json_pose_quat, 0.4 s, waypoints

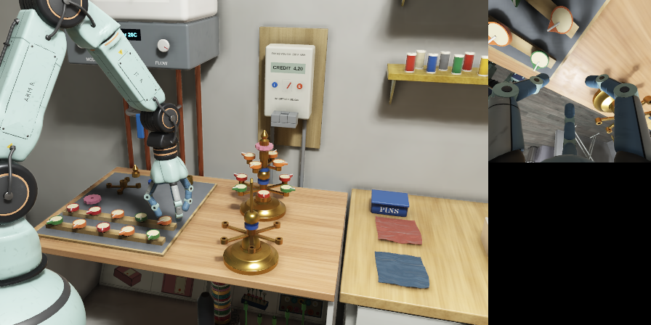R 296 -223 104, -5 -12 -99, 11 -99 11, 61, tips 0 -44 146, 31 18 146, -31 18 146. Base. Camera -695 -660 676, 90 23 -38, 25 -97 0
{"arm": {"position": [0.296, -0.223, 0.104], "rotation": [0.057, 0.996, 0.054, -0.029], "gripper": 0.061, "thumb": [0.000, -0.044, 0.146], "index": [0.031, 0.018, 0.146], "middle": [-0.031, 0.018, 0.146]}, "base": [0.000, 0.000, 0.000]}

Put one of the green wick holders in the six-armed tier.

{"arm": {"position": [0.287, -0.161, 0.076], "rotation": [0.000, 0.996, 0.086, 0.001], "gripper": 0.062, "thumb": [0.000, -0.039, 0.146], "index": [0.034, 0.019, 0.146], "middle": [-0.034, 0.019, 0.147]}}
